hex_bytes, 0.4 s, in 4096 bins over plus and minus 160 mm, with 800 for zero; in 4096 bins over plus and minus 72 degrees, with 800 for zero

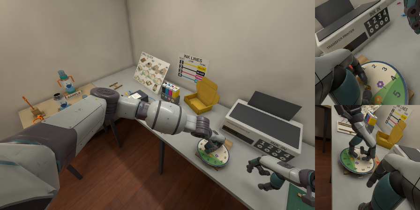R 436 608 210, -13 99 -2, -21 -1 98, 27, tips 22 25 153, 22 90 155, 9 54 93. L 324 682 382, 5 99 -11, -90 0 -44, 10, tips 25 -37 134, 26 -80 136, 9 -54 92. Base. Camera 718, 0 66 75, 100 0 0

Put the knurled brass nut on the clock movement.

800800800800800800C5C800800800800800800800800800814802751800800800EA4800800800800800800800800800800800800
